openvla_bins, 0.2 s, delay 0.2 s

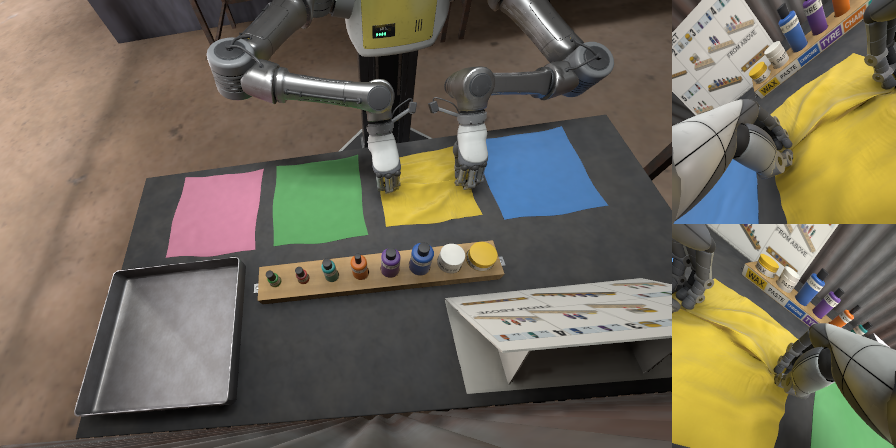R 148 -110 900, 13 50 86, 7 86 -51, 0, tips 18 47 133, 25 61 135, 7 59 135, -11 54 132. L 332 -127 885, 12 48 87, -7 -87 49, 6, tips 18 -47 130, 24 -64 133, 7 -72 134, -11 -70 132. Base. Camera 759, -12 -49 -86

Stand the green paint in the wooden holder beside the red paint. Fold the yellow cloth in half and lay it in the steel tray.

128 128 128 128 128 128 0 128 128 128 128 128 128 128 128 128 128 128 128 128 127 129 128 128 128 1 128 127 128 128 128 128 128 129 128 128 129 128 128 128 128
